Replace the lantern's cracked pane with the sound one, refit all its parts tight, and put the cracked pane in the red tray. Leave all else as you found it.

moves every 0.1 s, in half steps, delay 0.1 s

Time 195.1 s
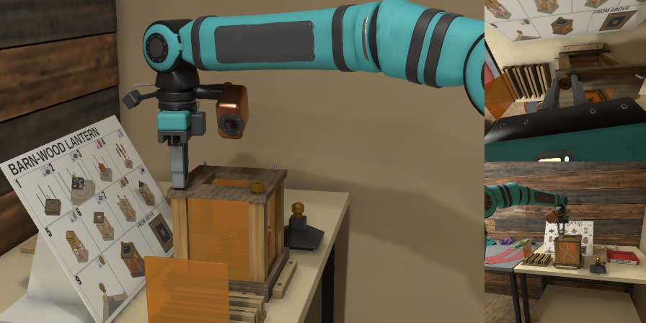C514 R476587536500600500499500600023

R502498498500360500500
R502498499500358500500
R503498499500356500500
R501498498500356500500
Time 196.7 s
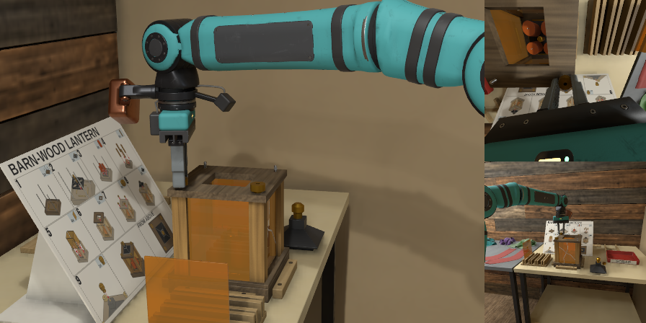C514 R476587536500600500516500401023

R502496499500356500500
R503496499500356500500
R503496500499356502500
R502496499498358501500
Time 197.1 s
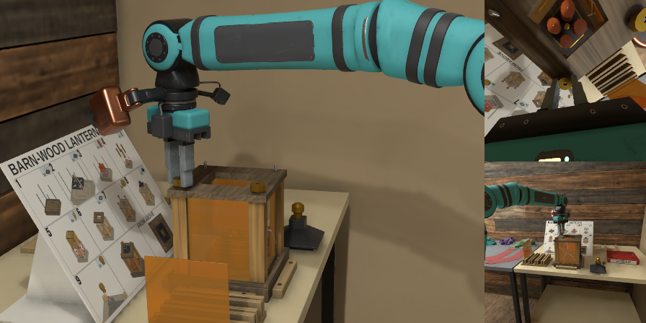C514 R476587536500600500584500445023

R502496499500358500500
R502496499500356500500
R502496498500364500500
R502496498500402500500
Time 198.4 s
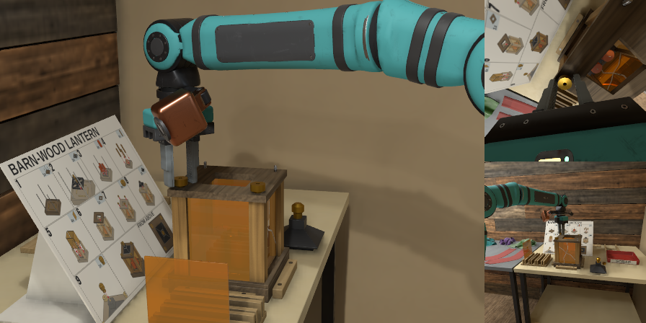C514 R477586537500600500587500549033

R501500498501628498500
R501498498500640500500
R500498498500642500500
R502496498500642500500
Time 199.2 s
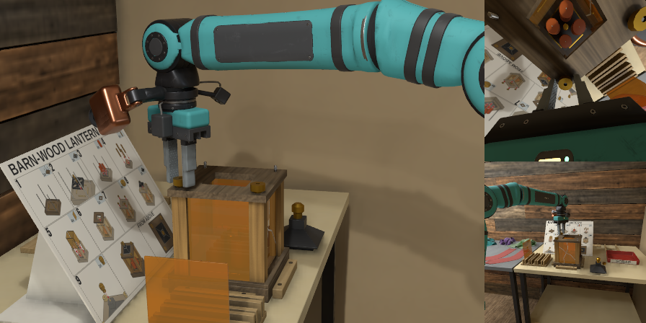C514 R476587537500600499553499415033

R501498498500644500500
R502498499502644501500
R502498498502642500500
R502496498502642500500
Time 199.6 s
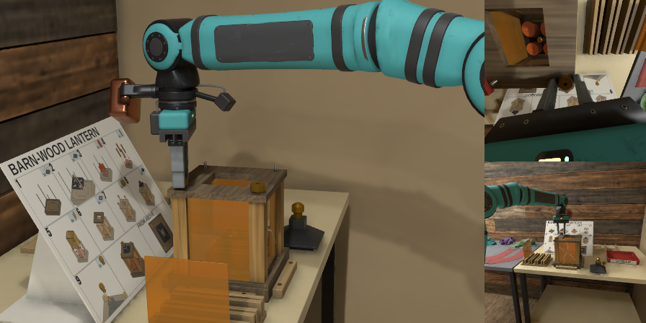C514 R476587537500600499484499401033

R501496497500642500500
R501498497500642500500
R501498499500642500500
R501498498501642498500
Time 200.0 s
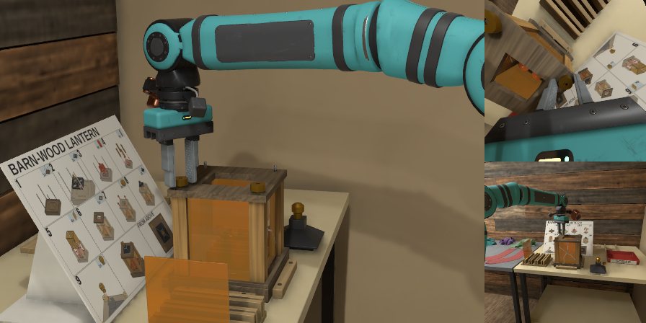C514 R476587537500600499417500445033

R501496498501644498500
R500498498500644498500
R502498498500644500500
R501498498500642500500
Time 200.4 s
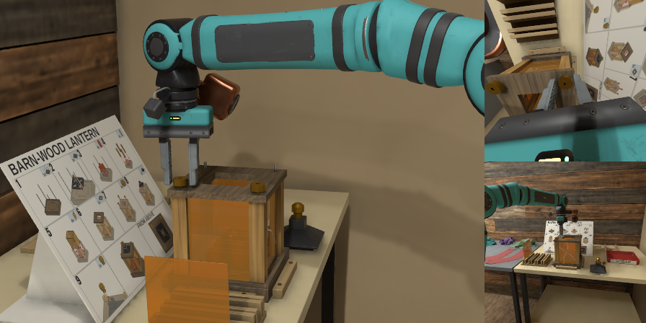C514 R476587537500600500403500524033

R502496499500642500500
R502496499500642500500
R501498498500642500500
R501498498500636500500
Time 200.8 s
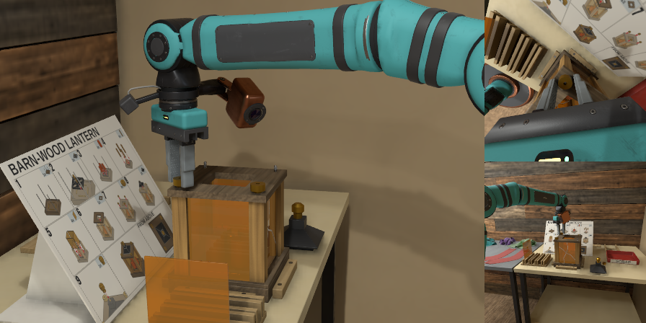C514 R476587537500600500460500592033

R501498498498606499500
R500498498498568500480
R502498498498522500500
R502498498500484500500
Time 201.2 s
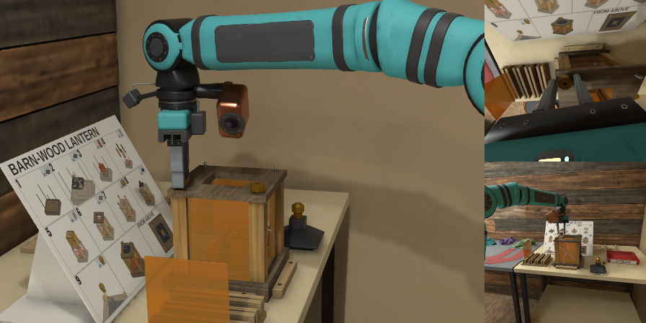C514 R476587537500600500517500599024

R502496498500436500500
R502496498500398500500
R502496498500370500500
R502496498500360500500
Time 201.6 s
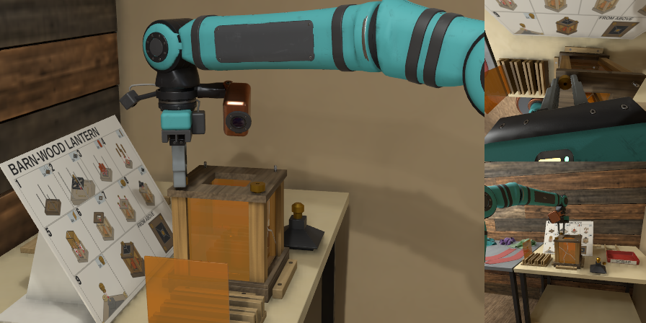C514 R476587537500600500490500600023

R502496499500356500500
R504496497500356500500
R503496497500356500500
R503496498500356500500
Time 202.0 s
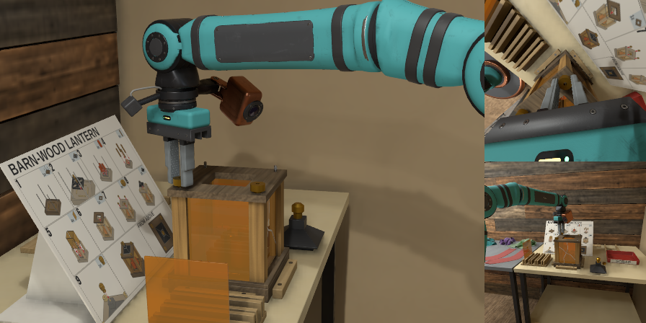C514 R476587537500600500415500552023

R503496496500356500500
R503496497500356500500
R502496498500356500500
R502496498500356500500
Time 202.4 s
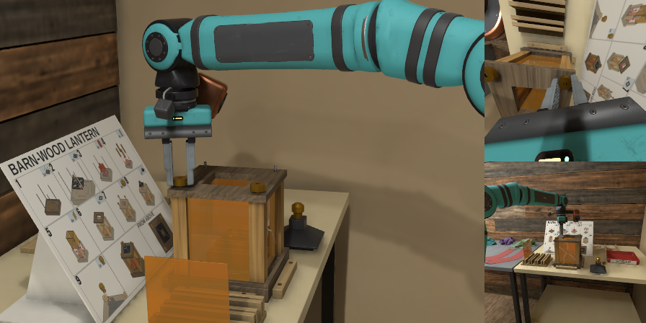C514 R476587537500600500404500472023

R503496497500356500500
R504496498500356500500
R503496497500356500500
R503496498500356500500
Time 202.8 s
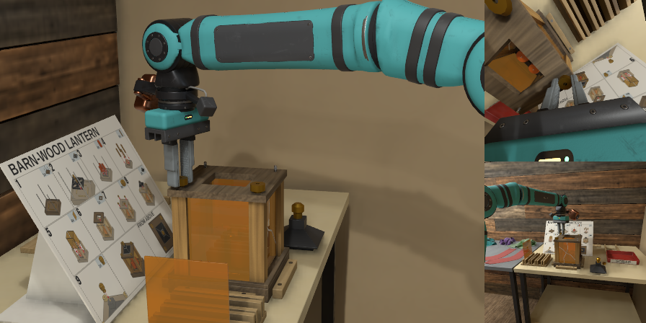C514 R476587537500600500455500410023

R503496497500356500500
R504496497500358500500
R504496498500358500500
R502496499500356500500
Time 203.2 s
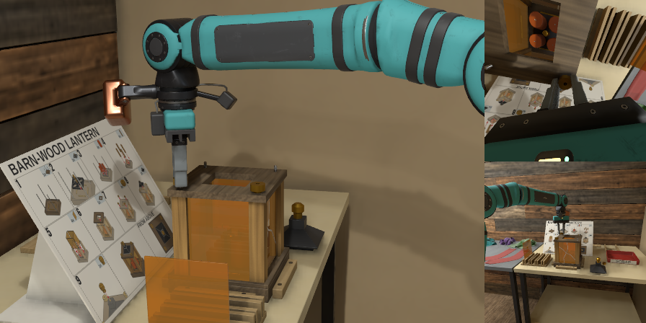C514 R476587537500600500526500403023

R504496497500356500500
R504496498498356499500
R503496497499356498500
R504496498499356498500
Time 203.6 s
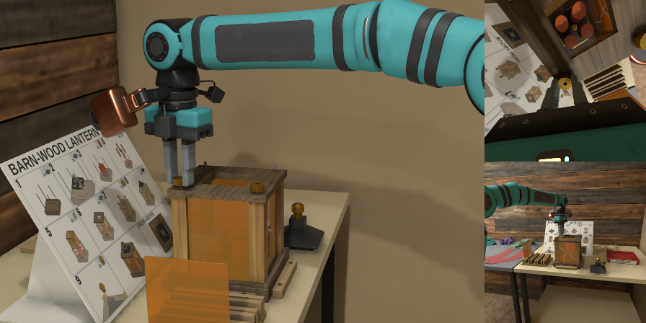C514 R476586536500600500593500463023

R504496499500356500500
R502496498500364500500
R502496498500402498500
hold
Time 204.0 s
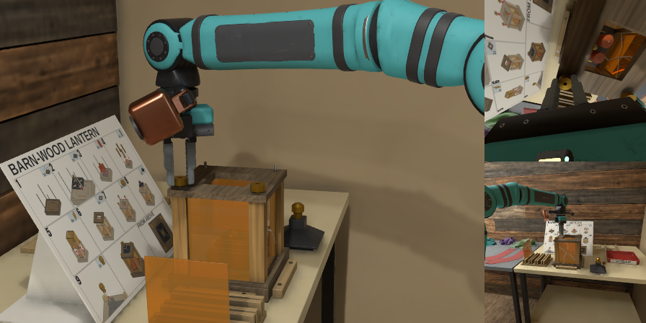C514 R476586536500600500591500542023

hold
R503496499500496500500
hold
hold
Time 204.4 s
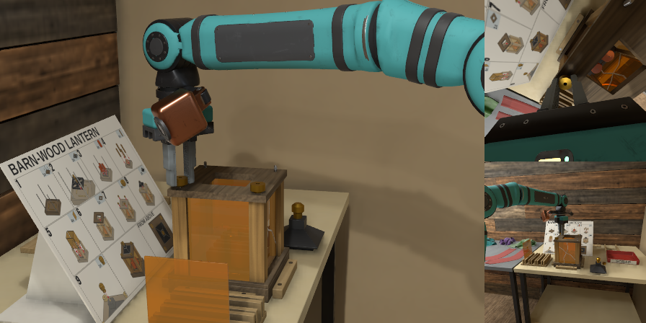C514 R476586536500600500584500554023

hold
R503496499500506500510
R503496499501520498500
R501496498501558498500
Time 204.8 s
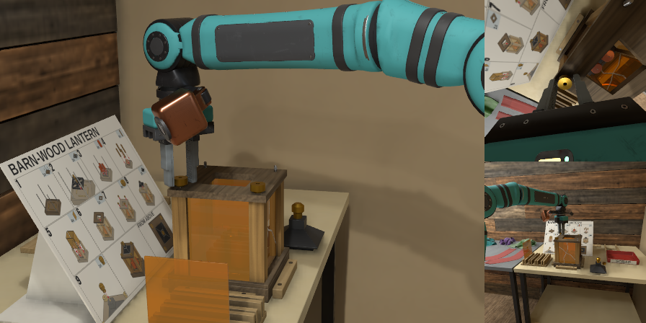C514 R477586537500600500586500552033

R499498497500598500500
R501498498500628500500
R503498499500640500500
R502498498502642500500
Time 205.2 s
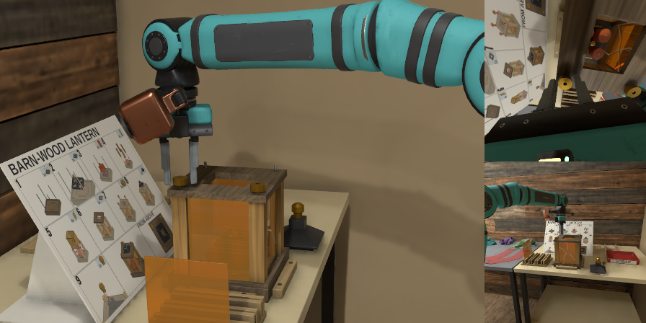C514 R476586537501600500600499491033

R502498498502642502500
R501498498502642501500
R501496497501642502500
R500498497500644500500
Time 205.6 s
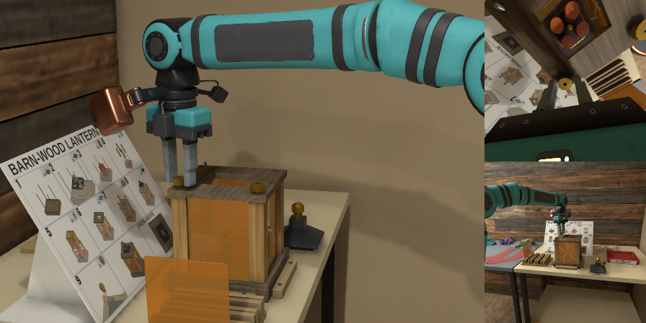C514 R476586537501600500562500421033

R501498498500644500500
R501498498502644501500
R502496499502642501500
R502496498502642500500
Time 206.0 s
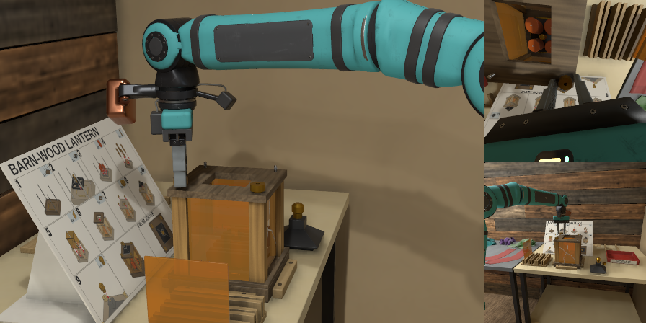C514 R476586537500600500494500400033

R502498498502642500500
R501498497502642499500
R501498497500642500500
R500496497500642500500
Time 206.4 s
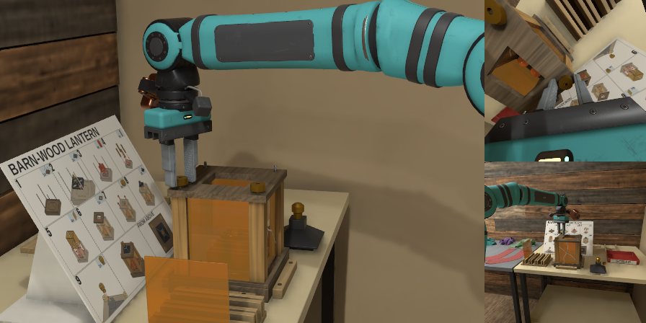C514 R476586537500600500423500436033

R501498498500644500500
R501498498501644498500
R502498498500642498500
R502496498500642500500
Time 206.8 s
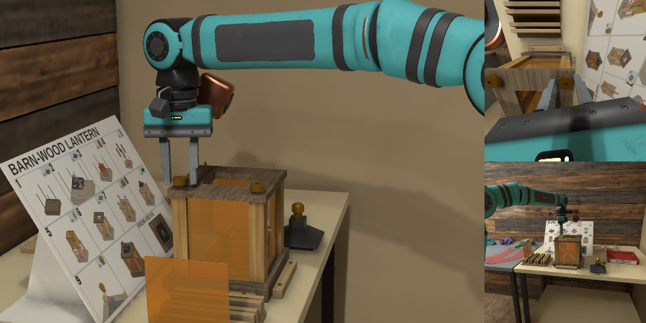C514 R476586537500600500401500514033

R501498498500642500500
R501498497500642500500
R502498499500642500500
R501498498500642500500
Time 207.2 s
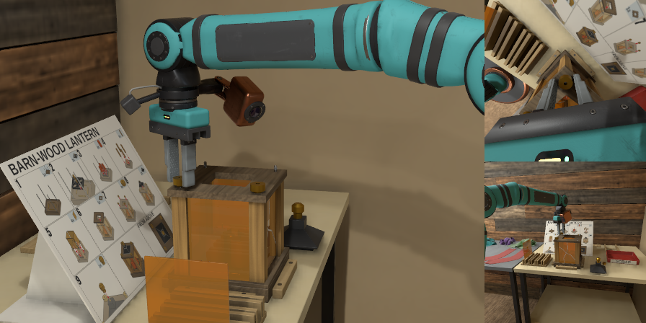C514 R476586536500600500451500587033

R501496498500638500500
R501496498500606500500
R500498498500568500480
R502498498498522500500
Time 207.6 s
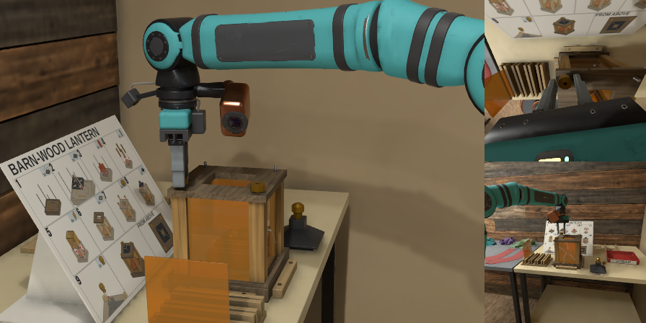C514 R476586537500600501511499599033

R502498498498484500500
R502498498500436500500
R502498498500396500500
R502498498500370500500
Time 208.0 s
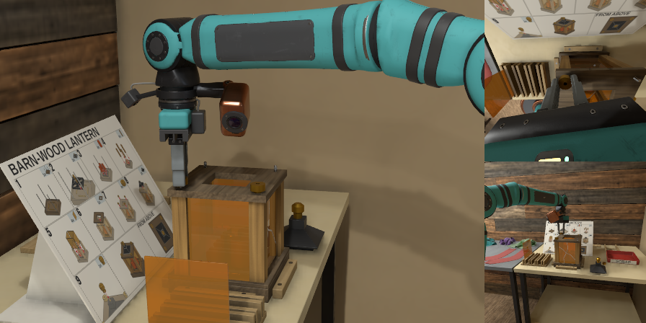C514 R476586537500600500490500599023

R502498498500360500500
R503498499500358500500
R503498499500356500500
R503498497501356498500
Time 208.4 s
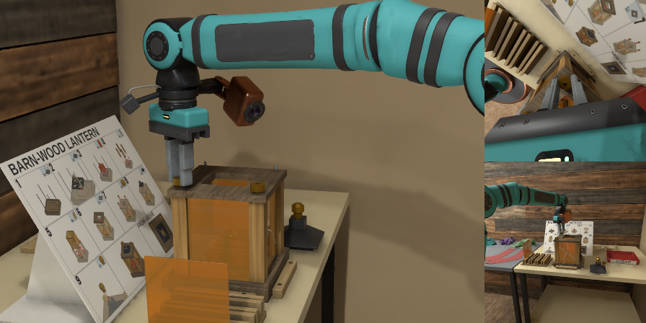C514 R476586537500600500421500561023

R503498498502356499500
R503498496500356500500
R501498498500356500500
R502498498500356500500
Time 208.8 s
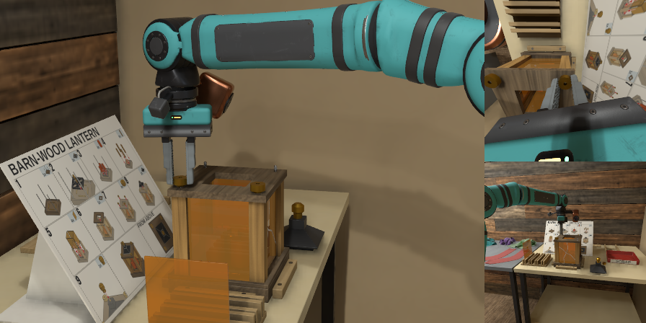C514 R476586537500600500400500493023

R502498498500356500500
R503498499500356500500
R504496498500356500500
R503496497500356500500
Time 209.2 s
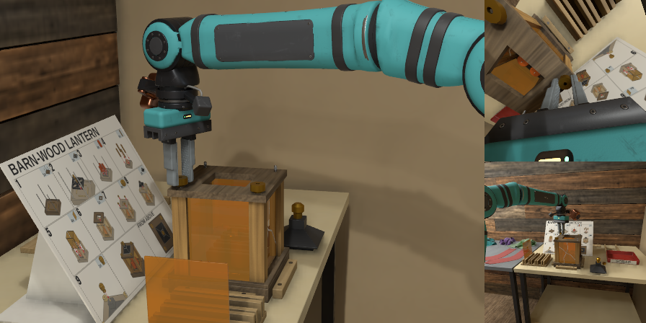C514 R476586537500600500438500422023

R503496498500356500500
R504496499500356500500
R504496497500356500500
R502496498500356500500
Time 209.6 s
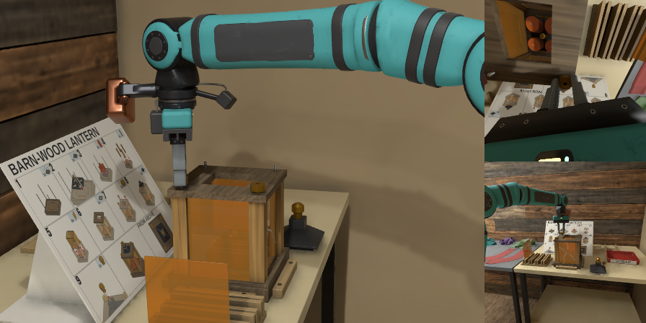C514 R476586536500600500526500404023

R502496499500356500500
R503496499500356500500
R504496498500358500500
R503496497500358500500
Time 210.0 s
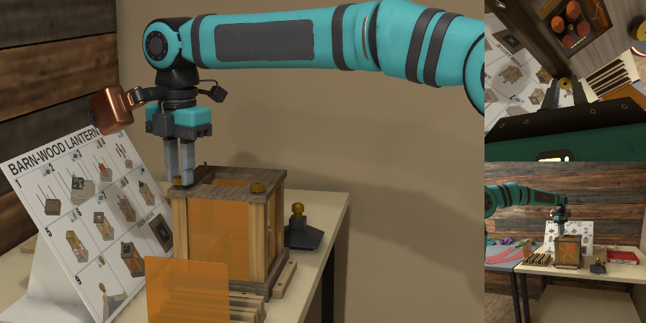C514 R476586536500600500584500445023

R504496498500356500500
R502496499500356500500
R502496498500364500500
R502496498500402500500
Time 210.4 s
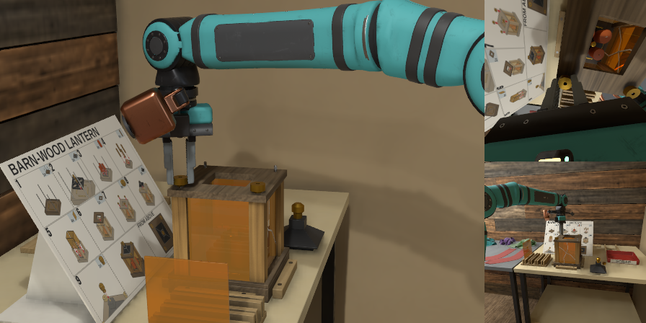C514 R476586536500600500594500534023

hold
hold
R503496499500496500500
hold
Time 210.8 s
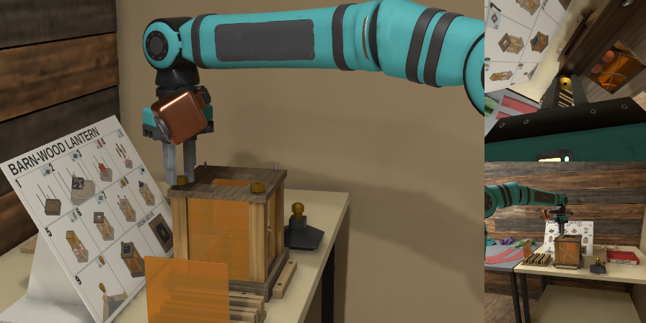C514 R476586536500600500584500554023

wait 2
R503496499500506500510
R501496498500520500500
R501498498500558500500
R501498498500598500500
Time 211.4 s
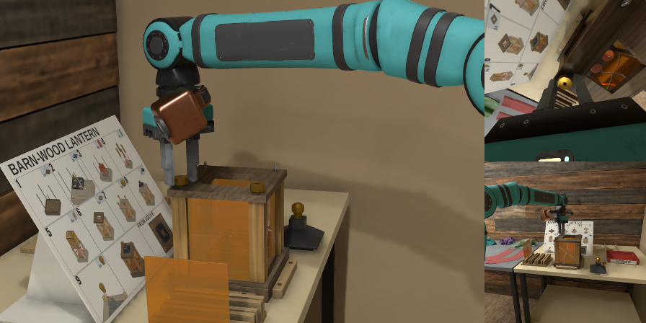C514 R476586537500600500587500549033

R501500498500628500500
R503498499500640500500
R502498498500642500500
R502498498500642500500
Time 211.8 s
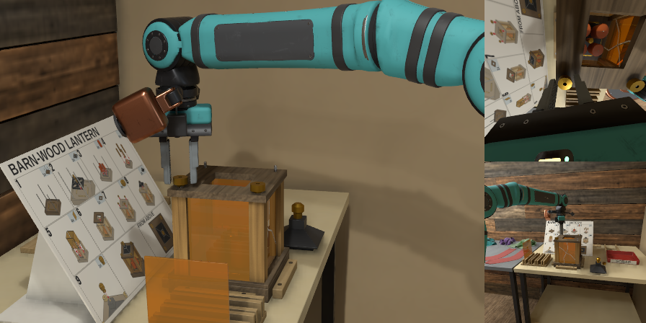C514 R476586537501600500598499481033

R501498498502642501500
R501498497503642501500
R500496497501642502500
R501496498502644501500
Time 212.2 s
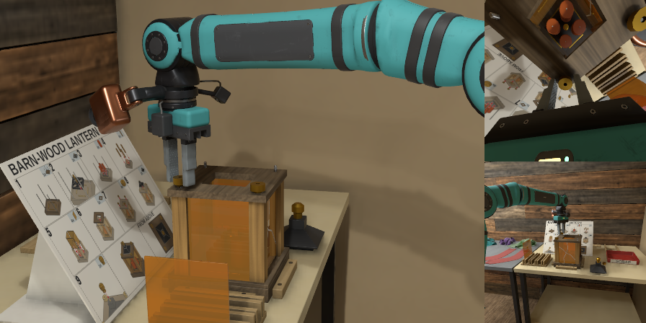C514 R476586537501600500553500415033

R501498498500644500500
R502498499500644500500
R502498498500642500500
R502498498502642500500
